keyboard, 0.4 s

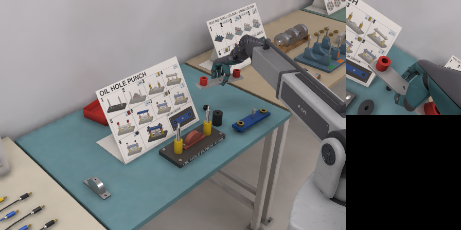R 199 858 1513, -11 99 -7, -62 -2 79, 39, tips 15 21 122, 21 76 123, 4 74 123, -13 71 119, -28 71 108. Base. Camera 1858, 0 57 82, 100 0 0

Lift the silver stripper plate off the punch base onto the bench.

> d28 f55 w52 k1 e7 j1 x15
